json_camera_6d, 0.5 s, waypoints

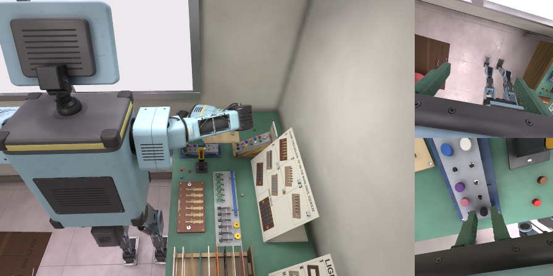R -116 50 1373, 0 63 77, 2 77 -63, 24. L -695 -324 1133, 0 63 77, 100 -3 2, 110. Base. Camera 1146, 0 -64 -77
{"right": {"position": [-0.116, 0.050, 1.373], "rotation": [1.000, -0.019, 0.015, 0.024, 0.772, -0.635], "gripper": 0.024}, "left": {"position": [-0.695, -0.324, 1.133], "rotation": [-0.034, -0.773, 0.633, 0.999, -0.026, 0.022], "gripper": 0.110}, "base": [0.000, 0.000, 0.000]}

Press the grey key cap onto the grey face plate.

{"right": {"position": [0.070, 0.005, 1.391], "rotation": [1.000, -0.019, 0.015, 0.024, 0.772, -0.635], "gripper": 0.024}, "left": {"position": [-0.695, -0.324, 1.133], "rotation": [-0.034, -0.774, 0.633, 0.999, -0.026, 0.022], "gripper": 0.110}, "base": [0.000, 0.000, 0.000]}
